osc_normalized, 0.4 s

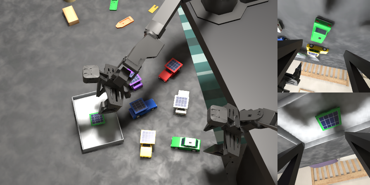R 597 -148 70, 57 -5 -82, 15 99 5, 66. L 327 76 77, 62 -27 -74, 37 93 -3, 66. Camera 614 573 1209, -11 -53 -84, -96 28 -6

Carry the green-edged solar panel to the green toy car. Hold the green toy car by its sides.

[0.016, 0.006, -0.072, -0.004, -0.005, 0.011, -1.00, 0.012, -0.004, -0.054, 0.004, -0.006, -0.009, -1.00]
